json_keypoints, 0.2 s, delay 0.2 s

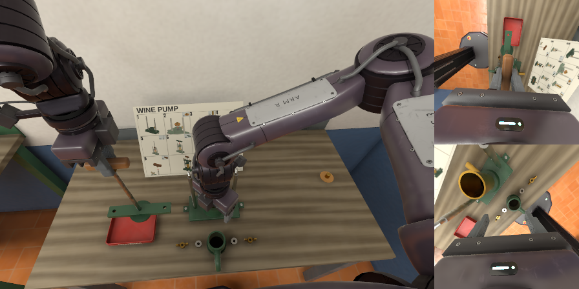R 368 -51 216, 0 0 -100, -78 -63 0, 80. L 405 156 431, 0 0 -100, 99 -10 0, 19. Base. Head -10 50. Camera 131 -13 781, 63 -12 -77, -18 -98 0
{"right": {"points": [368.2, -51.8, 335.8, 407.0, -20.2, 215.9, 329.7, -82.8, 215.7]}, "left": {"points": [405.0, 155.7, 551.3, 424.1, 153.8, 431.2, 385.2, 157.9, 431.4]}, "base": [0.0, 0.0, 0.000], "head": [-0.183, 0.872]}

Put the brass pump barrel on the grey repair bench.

{"right": {"points": [452.3, -60.9, 325.2, 491.0, -29.6, 205.1, 413.6, -92.2, 205.2]}, "left": {"points": [405.3, 155.2, 553.5, 415.0, 154.5, 433.4, 395.1, 156.6, 433.5]}, "base": [-0.2, 0.0, 0.000]}
